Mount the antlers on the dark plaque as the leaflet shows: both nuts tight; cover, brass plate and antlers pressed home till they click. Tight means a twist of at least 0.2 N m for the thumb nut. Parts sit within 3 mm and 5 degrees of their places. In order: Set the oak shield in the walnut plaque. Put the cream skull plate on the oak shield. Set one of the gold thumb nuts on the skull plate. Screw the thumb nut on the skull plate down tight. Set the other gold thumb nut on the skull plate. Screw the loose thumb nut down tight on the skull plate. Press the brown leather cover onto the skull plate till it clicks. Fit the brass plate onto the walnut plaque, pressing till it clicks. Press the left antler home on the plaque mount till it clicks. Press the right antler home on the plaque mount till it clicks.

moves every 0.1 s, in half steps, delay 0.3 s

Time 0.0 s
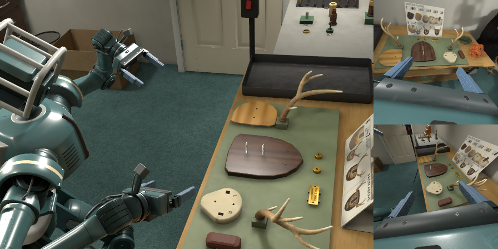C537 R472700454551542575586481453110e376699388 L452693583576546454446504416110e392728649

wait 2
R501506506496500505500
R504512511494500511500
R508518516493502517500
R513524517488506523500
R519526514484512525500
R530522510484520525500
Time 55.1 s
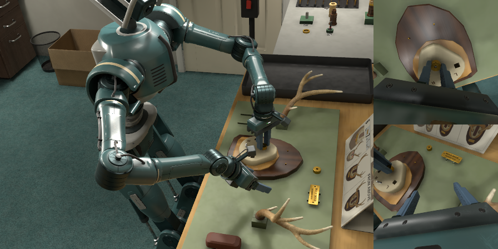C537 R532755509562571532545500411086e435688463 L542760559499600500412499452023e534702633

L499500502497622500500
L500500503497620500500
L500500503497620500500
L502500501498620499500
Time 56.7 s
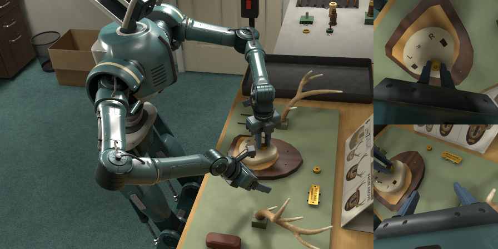C537 R532755509562571532545500411086e435688463 L542760559499600500594501535023e537693633

L500500500500402500500
L500500500502382501500
L500498500502380501500
L500500500502380501500
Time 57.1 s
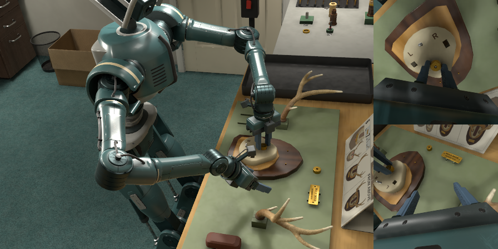C537 R532755509562571532545500411086e435688463 L542760559499600499583501555033e537693633

L500500500502380501500
L500500500502380501500
L500500500503380500500
L500500500503380500500e496518502
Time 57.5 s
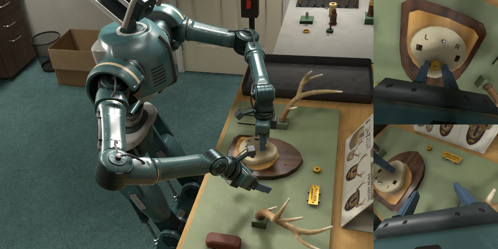C537 R532755509562571532545500411086e435688463 L542760559499600499511501599033e536695633

L500500500502380501500
L500502500502380501500
L501500498503380500500
L500500500503380500500
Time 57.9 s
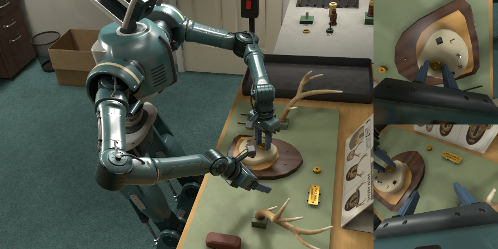C537 R532755510562571532545500411086e435689463 L542760559499600499431500572033e536698634

L500500500502380501500
L500500500502380501500
L500500500502380501500
L500500500503380500500
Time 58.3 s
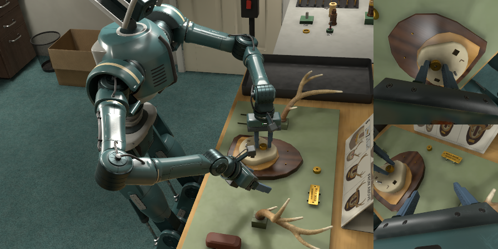C537 R532755509562571532545500411086e435689463 L542760559499600499400499492033e535701634

L500500500503380500500
L499500502503380500500
L500500500502380501500
L500500500502380501500e490524497
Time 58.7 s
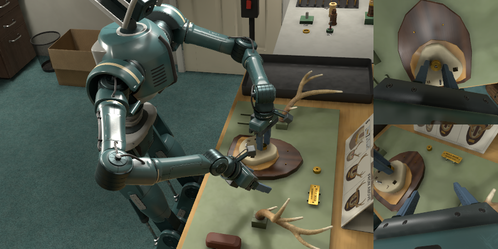C537 R532755509562571532545500411086e435689463 L542760559499600499442499418033e534704634

L500502500502378501500
L500500500503380500500
L500500500503380500500
L498500499502380501500
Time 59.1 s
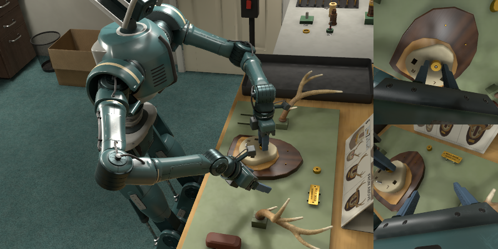C537 R532755509562571532545500411086e435689463 L542760559499600499526499404033e532708634

L500500500502388501500
L500500500502428501500
hold
hold
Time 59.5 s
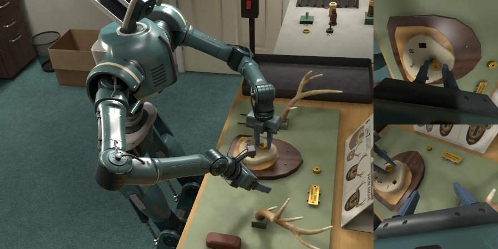C537 R532755509562571532545500411086e435688463 L542760559499600498591500458033e530712633

hold
L500500500500550500467
L500500500498598499500
L502500501498618499500
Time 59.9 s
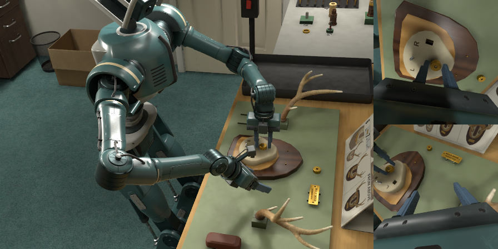C537 R532755510562571532545500411086e435688463 L542760559499600499598501479033e529714633

L500500500498620499500
L500500500498620499500
L500500500497620500500
L499500502496620499500
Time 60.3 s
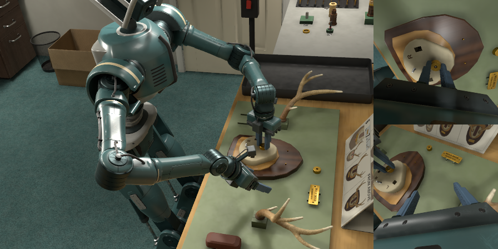C537 R532755509562571532545500411086e435688463 L542760559499600499563500422023e531711633

L499500502496620499500
L499500502497620500500
L499500502497622500500
L499500502497622500500
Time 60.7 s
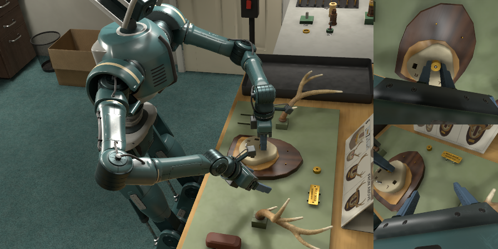C537 R532755509562571532545500411086e435688463 L542760559499600499481499402023e533706633

L499500502497620500500
L499500502497620500500
L499500502497620500500
L499500502497620500500
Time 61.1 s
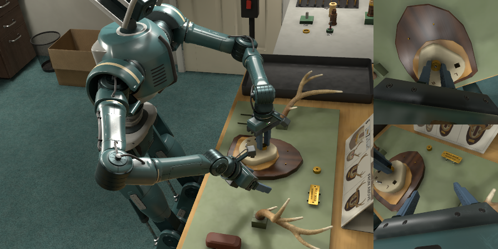C537 R532755509562571532545500411086e435688463 L542760559500600500412500453023e534702633

L499500502497620500500
L499500502497622500500
L500500500497622500500e502496501
L500500500498620499500
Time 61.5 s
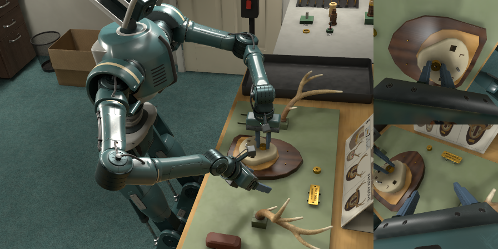C537 R532755509562571532545500411086e435688463 L542760559499600499407500537023e535699634

L500500500498620499500
L500500500497620500500
L500500500496620499500
L500500500496620499500
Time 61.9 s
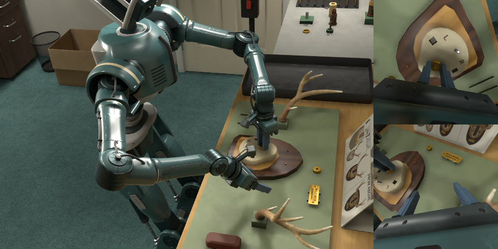C537 R532755510562571532545500411086e435689463 L542760559499600500470500595023e536697633

L500500500496620499500
L500500500497620500500
L500500500497612500500
L500500500497572500500
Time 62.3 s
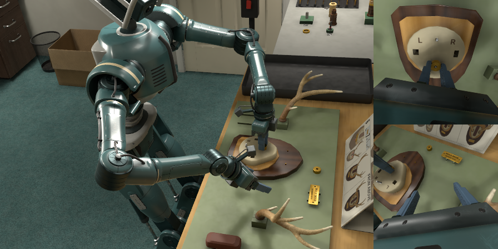C537 R532755509562571532545500411086e435689463 L542760559499600500554501584023e536695633

L500500500499528502500
hold
L500500500499500502500
L500500500499492502510
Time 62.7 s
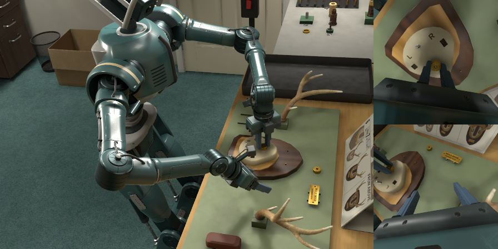C537 R532755509562571532545500411086e435689463 L542760559499600499594501534023e537693633

L500500500499452502500
L500500500502406501500
L500500500502384501500
L498500499502380501500
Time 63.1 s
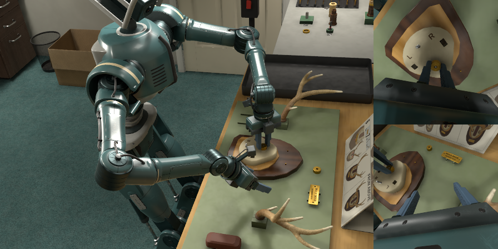C537 R532755509562571532545500411086e435689463 L542760559499600499592501539027e537693633

L500500500502380501500
L500500500502380501500
L500500500502380501500
L500500500502380501500
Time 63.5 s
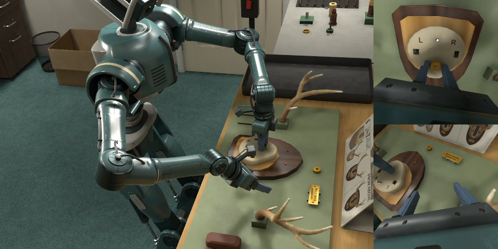C537 R532755509562571532545500411086e435689463 L542760559499600499533501594033e536695633

L500500500503380500500e496516502
L500500500503378500500
L500500500502380501500
L500500500500380500500
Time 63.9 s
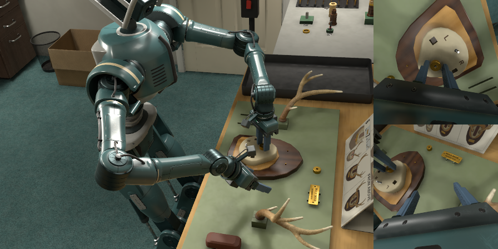C537 R532755509562571532545500411086e435689463 L542760559499600499448500586033e536697633

L502500501503380500500
L500500500502380501500
L500500500502380501500
L500500500502380501500
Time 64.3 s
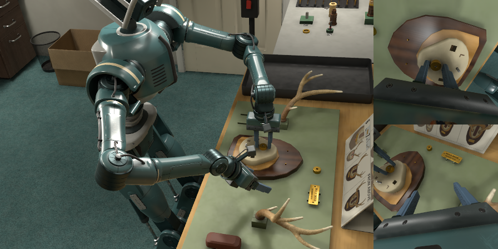C537 R532755510562571532545500411086e435689463 L542760559499600499401499515033e535700634

L500500500503378500500
L500500500503378500500
L498500499502380501500
L500502500502380501500e490524497
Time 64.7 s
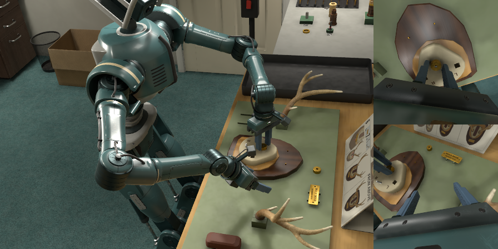C537 R532755510562571532545500411086e435689463 L542760559499600499426498433033e534703634

L500500500502380501500
L500500500502380501500
L500500500502380501500
L500500500503380502500
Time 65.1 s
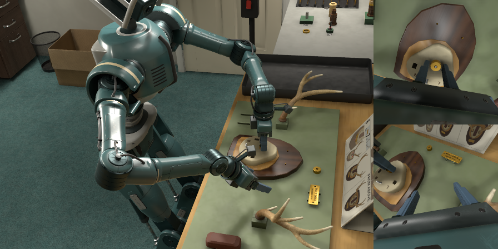C537 R532755509562571532545500411086e435688463 L542760559499600499505499400033e533707634

L500500500503380502500
L500500500503388500500
L499502502503428500500
L500500500
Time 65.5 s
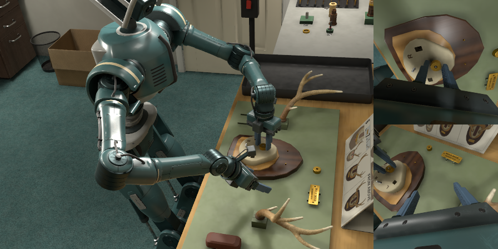C537 R532755509562571532545500411086e435688463 L542760559498600499580500440033e531711633

L500500500500496500500
hold
L500500500
L500500500500508500467
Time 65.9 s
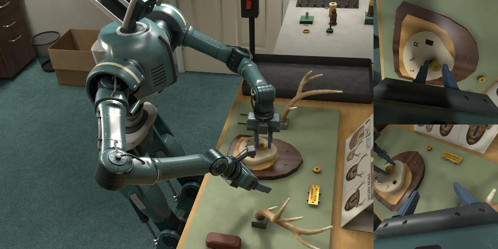C537 R532755510562571532545500411086e435688463 L542760559499600499598501479033e529714633

L500500500498548499500
L500500500498594499500
L498500499497616500500
L498500499497620500500
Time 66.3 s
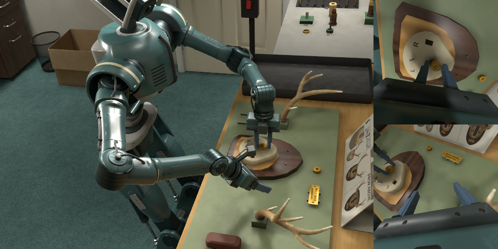C537 R532755509562571532545500411086e435688463 L542760559499600499596501473027e529714633

L498500499498620499500
L498500499498620499500
L497500500497622500500
L497500500497622500500
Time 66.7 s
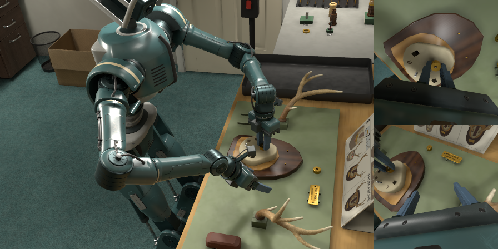C537 R532755509562571532545500411086e435688463 L542760559499600499545500411023e532709633

L497500500496620499500
L499500502496620499500
L499500502497622500500
L499498502499620502500
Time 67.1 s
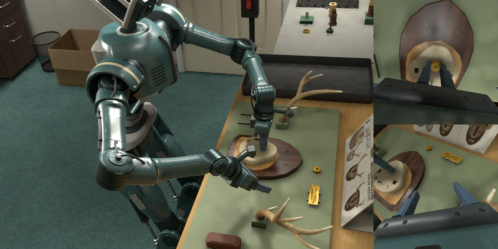C537 R532755509562571532545500411086e435688463 L542760559499600500460499409023e533705633

L499498502497620500500
L499498502497620500500
L499498502497620500500e503494502
L500498503498620499500
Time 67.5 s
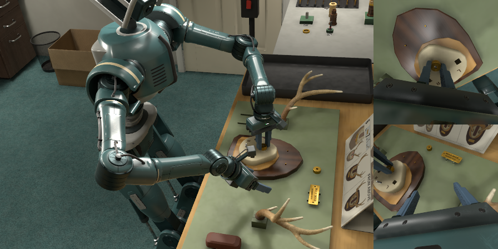C537 R532755509562571532545500411086e435688463 L542760558500600499404499473023e535701633

L500498503498622499500
L500498503498622499500
L502498501498620499500
L502498501498620499500
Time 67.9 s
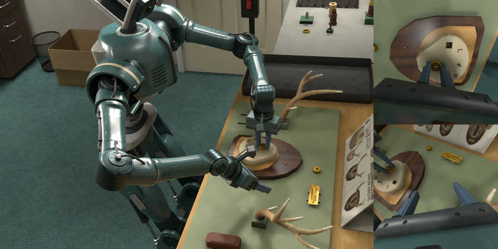C537 R532755509562571532545500411086e435689463 L542760558499600499418500557023e535699634

L502498501496620499500
L502498501496620499500
L502498501496620499500
L502500501496622499500
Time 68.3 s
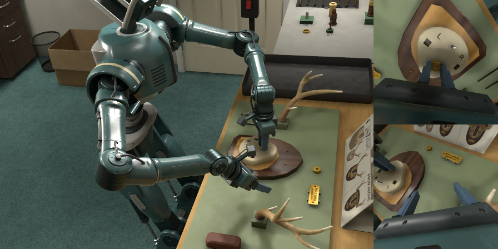C537 R532755509562571532545500411086e435689463 L542760559499600500492500600023e536696633

L501500498496620499500
L501500498497612500500
L501498498497572500500
L501498498497528500500
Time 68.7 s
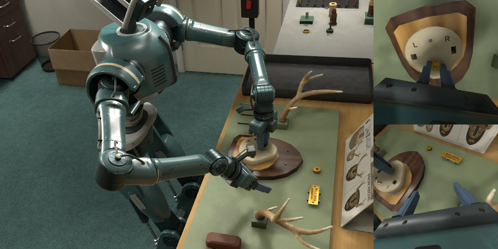C537 R532755509562571532545500411086e435689463 L542760559499600499572501570023e536694633

hold
hold
L501498498500450500510
L501498498500402500500
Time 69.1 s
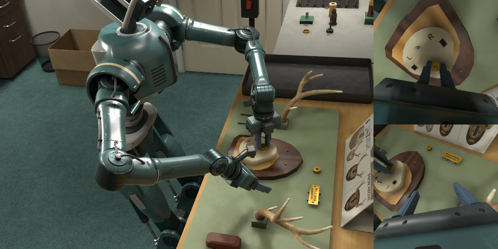C537 R532755510562571532545500411086e435689463 L542760559499600499594501534023e537693633

L500500500502380501500
L499502502502380501500
L498502499502380501500
L498500499502380501500
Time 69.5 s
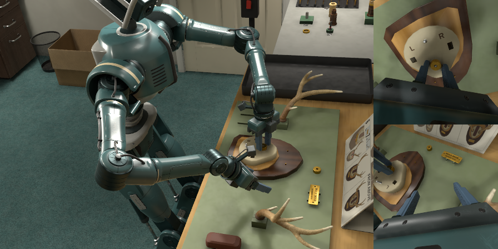C537 R532755509562571532545500411086e435689463 L542760559500600499578501563033e537693633

L500500500502380501500
L500500500502380501500
L499500502502378501500e496518502
L500500500503378500500
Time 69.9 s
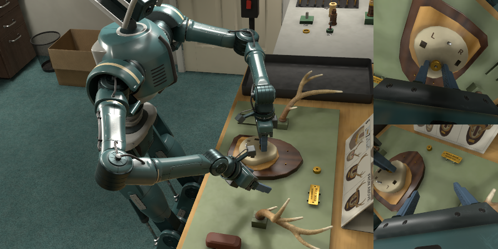C537 R532755509562571532545500411086e435689463 L542760559499600499501501600033e536695633

L500500500503380500500
L500500500502380501500
L500500500502380501500
L500502500503380500500
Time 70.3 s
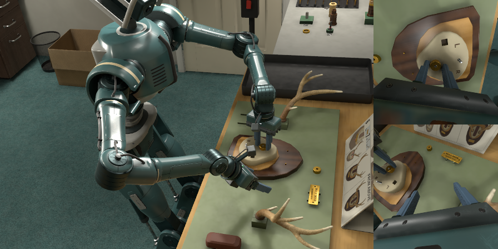C537 R532755509562571532545500411086e435688463 L542760559499600499423499564033e535698634

L500500500503380500500
L500500500503380500500
L500500500502380501500
L500500500502380501500
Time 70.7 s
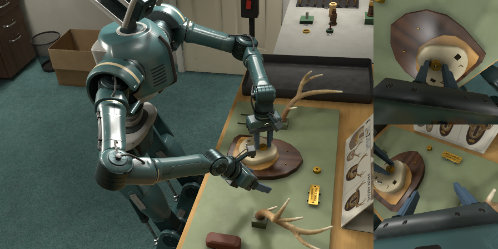C537 R532755510562571532545500411086e435688463 L542760559499600499404499471033e535701634

L500500500502378501500
L499500502503378500500
L500500500503380500500e490524497
L500500500503380500500
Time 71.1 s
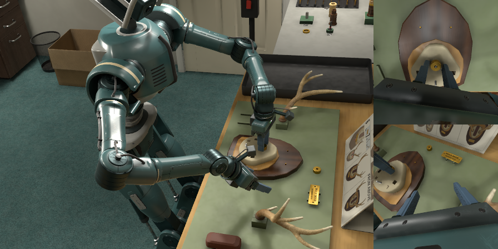C537 R532755510562571532545500411086e435688463 L542760559498600499462498408033e534704634

L500500500502380501500
L500500500502380501500
L500502500502380501500
L500500500503388500500
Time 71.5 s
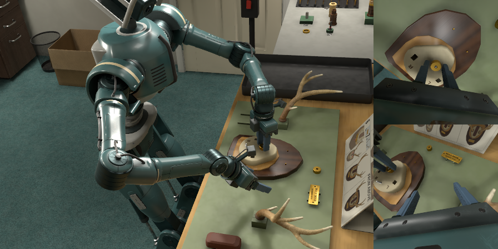C537 R532755509562571532545500411086e435688463 L542760559499600499547500412033e532709634

L500500500502428501500
L500500500
L500500500500496500500
hold
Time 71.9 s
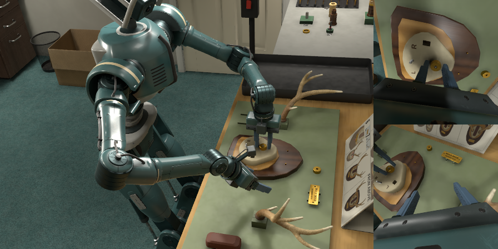C537 R532755509562571532545500411086e435688463 L542760559499600499597500474033e530713633

L500500500
L500500500500508500467
L500500500500542500500
L500500500498582499500
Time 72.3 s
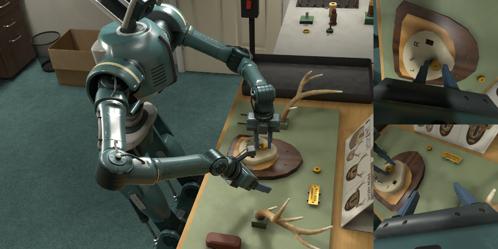C537 R532755510562571532545500411086e435688463 L542760559499600499598501479033e529714633

L500500500498602499500
L500500500498606499500
L500500500498606499500
L500500500497606500500
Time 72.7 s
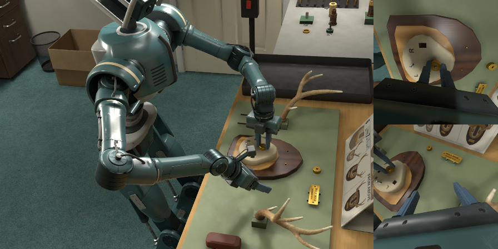C537 R532755509562571532545500411086e435688463 L542760559499600499582500443023e530712633

L500500500497606500500
L499500502496606499500
L499500502496606499500
L499500502497606500500
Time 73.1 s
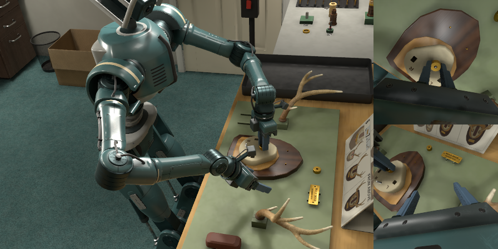C537 R532755509562571532545500411086e435688463 L542760559499600500519500402023e532707633

L499500502497606500500
L499500502497606500500
L499500502497606500500
L499500502497606500500
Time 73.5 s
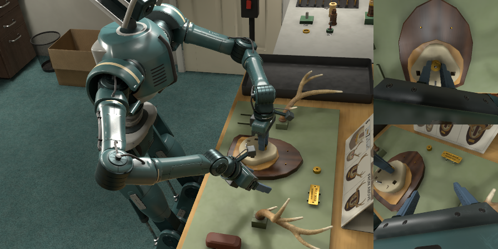C537 R532755509562571532545500411086e435688463 L542760559499600500445499417023e534704633

L499500502497606500500
L499500502497606500500
L499500502497604500500
L500500503497604500500
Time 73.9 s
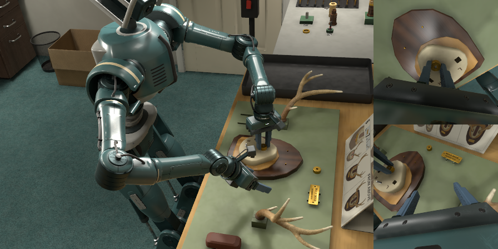C537 R532755509562571532545500411086e435688463 L542760559499600499402499479023e535701633

L500500503498606499500
L500500503498606499500
L502500501498606499500
L502500501498606499500
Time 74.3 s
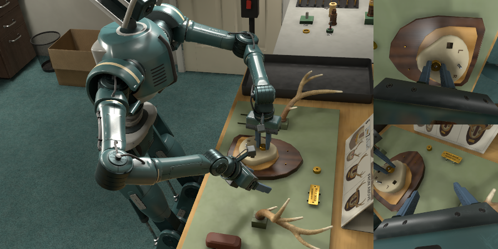C537 R532755509562571532545500411086e435688463 L542760559499600499411500545023e535698634

L502500501497606498500
L502500501497600498500
L502500501497574500500
L500500500497546500500
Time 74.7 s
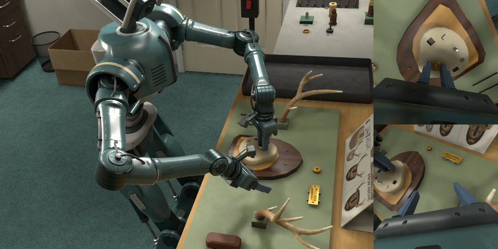C537 R532755509562571532545500411086e435688463 L542760559499600500477500597023e536696633

L500500500498530499500
L500500500498526499500
L500500500498526499500
L500500500497526500500
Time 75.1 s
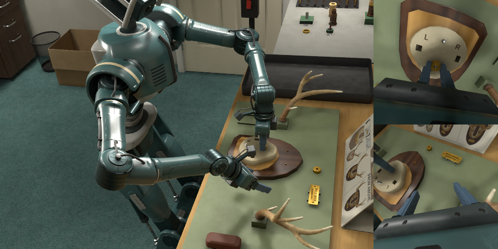C537 R532755509562571532545500411086e435688463 L542760559499600500525501597023e536695633

L500500500497526500500
L500500500497528500500
L500500500497528500500
L500500500499526502500
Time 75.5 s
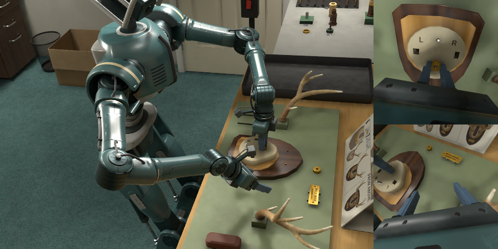C537 R532755509562571532545500411086e435688463 L542760559499600499540501591023e536694633

L500500500499520502500
L500500500500514500500
L500500500500510500500
L500500500500510500500
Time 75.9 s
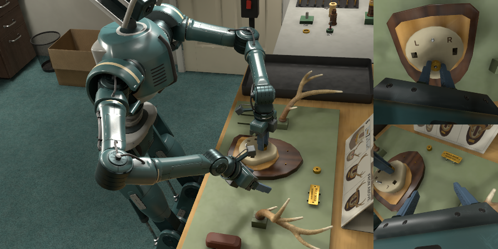C537 R532755509562571532545500411086e435688463 L542760559499600499557501582023e536694633

L500500500498512499500
L500500500500498500500
hold
hold
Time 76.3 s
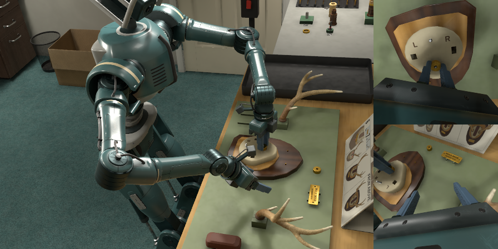C537 R532755509562571532545500411086e435688463 L542760559499600499564501577023e536694633

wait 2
L500500500500506500500
L500500500500512500500
L500500500500512500500
hold
